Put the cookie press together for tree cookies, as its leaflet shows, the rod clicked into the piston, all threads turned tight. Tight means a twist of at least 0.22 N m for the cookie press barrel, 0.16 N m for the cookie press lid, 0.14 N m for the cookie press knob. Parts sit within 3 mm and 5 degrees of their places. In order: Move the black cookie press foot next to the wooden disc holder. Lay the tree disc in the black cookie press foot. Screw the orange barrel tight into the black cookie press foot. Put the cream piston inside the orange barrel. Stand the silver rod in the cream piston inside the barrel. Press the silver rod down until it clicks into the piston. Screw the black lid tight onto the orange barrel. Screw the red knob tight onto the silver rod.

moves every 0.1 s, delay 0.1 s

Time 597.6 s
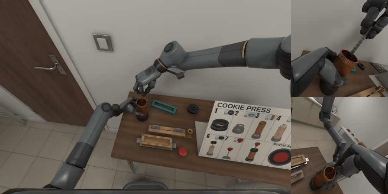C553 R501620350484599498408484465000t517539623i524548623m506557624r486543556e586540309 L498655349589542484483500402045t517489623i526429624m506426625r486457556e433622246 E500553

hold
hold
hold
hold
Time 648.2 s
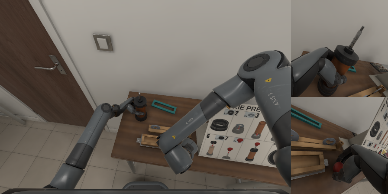C553 R547668297501600500576500565036t517517624i525568625m506572625r487540566e576556312 L498655348589543485483502402036t517484623i525433624m506428624r486457556e433622246 E500553

Rt502524494i499490497m500489496
R500498500t502526493i499488496m500487495r500500497
R500488500500496500500t502526492i499487496m500486495r500500497
R499476501500491500500t503527492r500500497 L500500500500500500500
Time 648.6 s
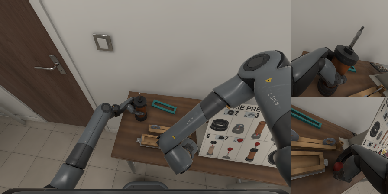C553 R547668297501600500576500565031t517521623i525567624m506571625r487540563e576556312 L498655348589543485483502402036t517484623i525433624m506428624r486457556e433622246 E500553

R491467509501485500500t503528492r500500497 L501501499
R482463517500482500500i499487496m500485494r500500497 L501501499501500500500
R475465524500481499500t503532490i499485496m500483494 Lt501465490i500514496m499519493
R471469528500480499500t504533489i499485495r500501498 L500500500500500500500i500514496m499519493e494499501
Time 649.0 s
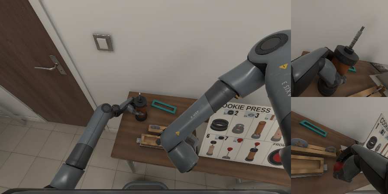C553 R543654301500600500562500579031t517521623i525567624m506571624r487540559e576542313 L499656348589543486483503402036t517484623i525433624m506428624r486457556e433622246 E500553

R470472530500480500500 L500500500i500514496m499519493
R470472530500481500500t504534488i499484495m500482493r500501499 Li500514496m499519493
R469471529500481500500 Li500514496m499519493
R470471528499481500500t504535488r500501499 Li500514496m499519493
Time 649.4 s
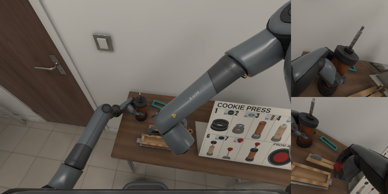C553 R530641314500600501536499593031t517522623i525567624m506571624r487541557e573526311 L499655348589544486483503402036t517484623i525433624m506428624r486457556e432622246 E500553

R471470529500481500500t504535487i499483494 Li500514496m499519493
R471468529500480500500r500502499 Li500514496m499519493
R472468527499480500500 Li500514496m499519493
R472467527500481500500 Li500514496m499519493
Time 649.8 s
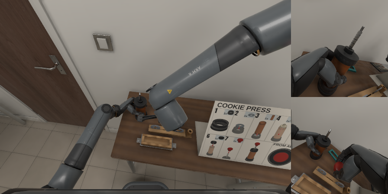C553 R517628326500600500507500600031t517522623i525567624m506571624r486542556e573513306 L499655348589544486483503402036t517484623i525433624m506428624r486457556e432622246 E500553

R473467527500481500500 Li500514496m499519493
R473466527499480500500 Li500514496m499519493
R473467526499480500500 Li500514496m499519493
R473470525499481500500 Li500514496m499519493
